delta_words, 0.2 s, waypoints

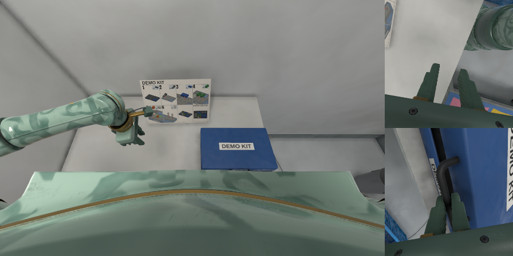R 260 834 143, 1 82 58, 0 -58 82, 10. L -194 525 225, 13 99 2, 12 1 -99, 30. Base. Head 0 63. Camera 925, 0 89 45, 100 0 0

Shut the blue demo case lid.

R down 10 away 2 tipaway 0 close 3 L away 1 tipaway 0 B500500500
